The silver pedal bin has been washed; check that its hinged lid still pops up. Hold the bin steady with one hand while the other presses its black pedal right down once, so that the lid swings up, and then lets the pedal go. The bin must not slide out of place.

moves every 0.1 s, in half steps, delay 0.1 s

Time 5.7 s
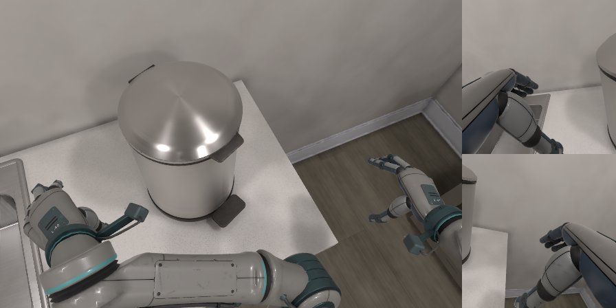C561 R576657320466588532506468595093t515490622i521603619m504605623r487605619l472601598e645647216 L439639301495593537580526445093t515510622i521397619m504395623r487394619l472398598e533646271

hold
Lt500502500i500498499m500499500
Lt500509498i500490495m500494497r500497499l500499500
Lt498518493i500480488m500485491r500491495l499494496
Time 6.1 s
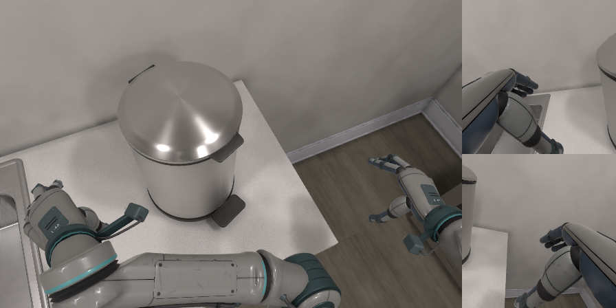C561 R576657320466588532506468595093t515490622i521603619m504605623r487605619l472601598e645647216 L439639301495593537580526445093t515511622i521395619m504395623r487394619l472398598e533646271

Lt500522487i500476482m500479485r500480487l499489492
Lt502519486i500484486m500480485r500480485l498483485
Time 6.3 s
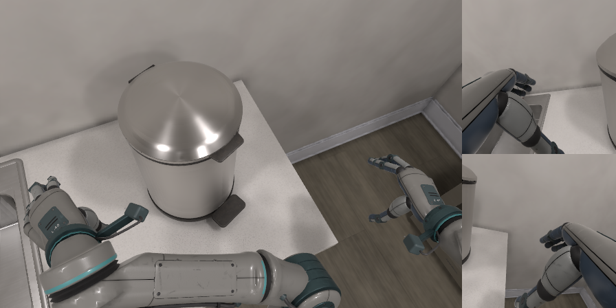C561 R576657320466588532506468595093t515490622i521603619m504605623r487605619l472601598e645647216 L439639301495593537580526445093t514523618i521382612m504385618r487389617l471395596e533646271

Lt500510489i500492490m500489490r500485488l498485484
Lt500504494m500494493r500494494
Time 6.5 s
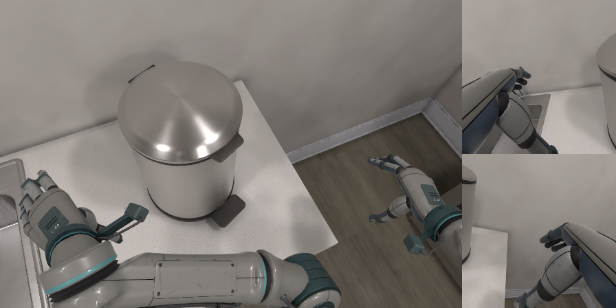C561 R576657320466588532506468594093t515490622i521603619m504605623r487605619l472601598e645647216 L439639301495593537580526445093t515535609i521371602m504372607r487374606l470385587e533646271

Lr500495495
Lm500498498l499497496
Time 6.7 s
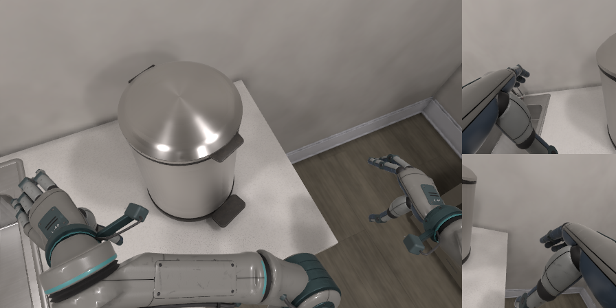C561 R576657320466588532506468594093t515490622i521603619m504605623r487605619l472601598e645647216 L439639301495593537580526445093t515537605i521370600m504369604r487371603l469378580e533646271

Rt507504501i500503499m500501500
Rt534523501i501509496m500510498r500504498
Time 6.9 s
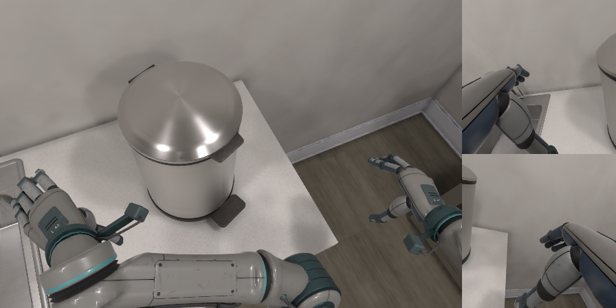C561 R576657320466588532506468594093t515490622i521603619m504605623r487605619l472601598e645647216 L439639301495593537580526445093t515537605i521370599m504368603r487368600l469377578e533646271

Rt556553489i503523487m500522492r498514493l497504497
Rt552579469i505530479m500531485r497523486l494509493
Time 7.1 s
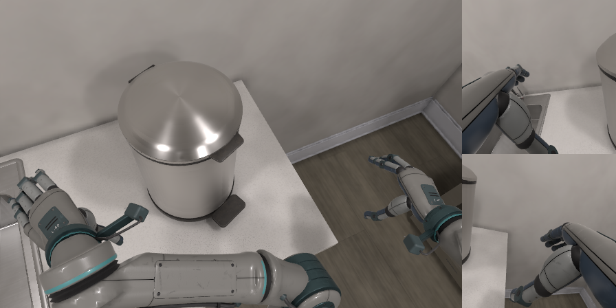C561 R576657320466588532506468594093t536501624i522609617m504611622r487608618l472602598e645647216 L439639301495593537580526445093t515537605i521370599m504368603r487368600l468376577e533646271

Rt516587455i504526478m501530481r496529478l491515487
Rt489566461i503515485m501520485r497520483l491515485
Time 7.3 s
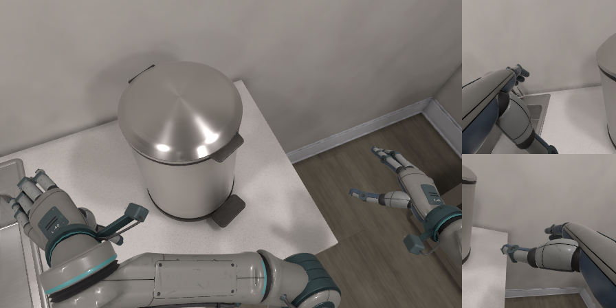C561 R576657320466588532506468594064t578551605i525630603m504631613r485623610l468608594e645647216 L439639301495593537580526445093t515537605i521370599m504368603r487367600l468376577e533646271

Rt478537477i501503497m500511491l495506493
Rt485513494i499495506m500504497r499505494l498502498
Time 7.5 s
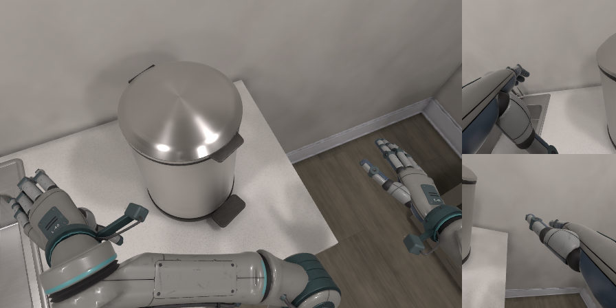C561 R576657320466588532506468595031t568595578i526639594m505644603r483637597l462618584e645647216 L439639301495593537580526445093t515537605i521370599m504368603r487367600l468376577e533646271

Rt493495505i493474521m499481514r500494505l500498502
Rt492479512i491444527m499434522r501457522l501485511
